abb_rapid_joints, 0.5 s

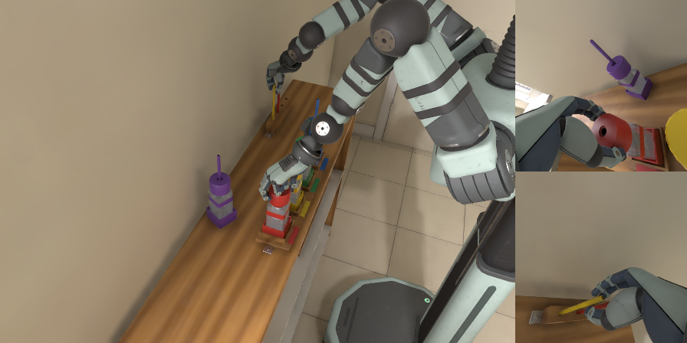R joints 123 12 36 85 58 0 18, 607 -221 163, 1 0 -100, 77 -64 1, 17, tips 13 25 104, 20 54 106, 5 54 106, -8 33 56. L joints 143 -3 25 129 45 3 58, 446 195 154, 1 0 -100, -73 -68 0, 46, tips 14 -6 104, 21 -65 105, 5 -65 105, -8 -36 47. Torso joints 788. Base. Camera 245 875 875, 26 -69 -68, -93 -37 2
T_ROB_R: MoveAbsJ [122.7,11.5,35.7,85.3,58.2,0.2,18.0], vmax, fine, tool0;
T_ROB_R: g_MoveTo 16.6;
T_ROB_R: Set_thumb [13.0,24.9,104.0];
T_ROB_R: Set_index [19.7,54.1,105.7];
T_ROB_R: Set_middle [5.4,54.1,105.7];
T_ROB_R: Set_ring [-8.5,33.3,55.6];
T_ROB_L: MoveAbsJ [143.3,-3.5,25.1,128.5,44.7,3.4,58.3], vmax, fine, tool0;
T_ROB_L: g_MoveTo 46.4;
T_ROB_L: Set_thumb [13.7,-6.3,104.2];
T_ROB_L: Set_index [20.5,-65.2,105.1];
T_ROB_L: Set_middle [5.4,-65.5,104.7];
T_ROB_L: Set_ring [-8.5,-36.3,46.9];
Set_torso [787.8];
Set_base [0.0,0.0,0.0];

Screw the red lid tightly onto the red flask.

T_ROB_R: MoveAbsJ [122.7,11.5,35.7,85.2,58.1,0.1,17.9], vmax, fine, tool0;
T_ROB_R: g_MoveTo 16.5;
T_ROB_R: Set_thumb [13.1,24.6,104.1];
T_ROB_R: Set_index [19.8,54.2,105.3];
T_ROB_R: Set_middle [5.0,54.5,105.4];
T_ROB_R: Set_ring [-8.0,33.5,55.6];
T_ROB_L: MoveAbsJ [145.7,11.0,18.0,134.5,28.7,22.3,14.8], vmax, fine, tool0;
T_ROB_L: g_MoveTo 31.7;
T_ROB_L: Set_thumb [14.2,-22.5,102.7];
T_ROB_L: Set_index [19.6,-58.0,105.0];
T_ROB_L: Set_middle [5.3,-58.2,103.3];
T_ROB_L: Set_ring [-8.5,-36.4,46.9];
